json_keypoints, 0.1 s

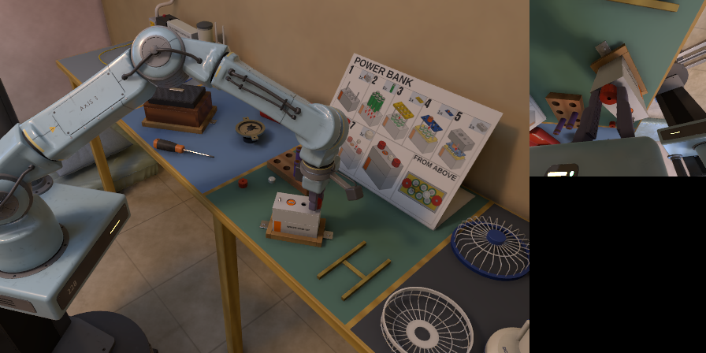R 656 193 103, 0 0 -100, -30 -96 0, 22. Base. Camera 706 -486 725, -18 76 -63, 97 23 0
{"arm": {"points": [655.5, 192.5, 222.9, 661.8, 213.1, 103.0, 649.3, 173.0, 102.8]}, "base": [0.0, 0.0, 0.000]}

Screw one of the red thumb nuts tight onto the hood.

{"arm": {"points": [655.5, 192.5, 220.9, 663.3, 218.0, 101.0, 647.8, 168.1, 100.8]}, "base": [0.0, -0.1, 0.000]}
